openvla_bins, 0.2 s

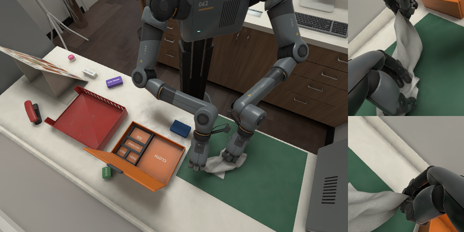R 109 200 702, 3 57 82, -27 80 -54, 0, tips 18 47 119, 25 61 125, 6 59 124, -13 53 121. L 254 166 779, 4 47 88, 48 -79 39, 27, tips 17 -26 123, 25 -68 124, 6 -71 124, -14 -68 121. Base. Camera 800, -5 -45 -89

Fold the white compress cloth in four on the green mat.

128 128 128 128 128 128 0 128 128 128 128 128 128 128 128 128 128 128 128 127 129 128 128 128 128 0 131 110 120 127 139 125 128 134 126 128 129 128 128 128 128
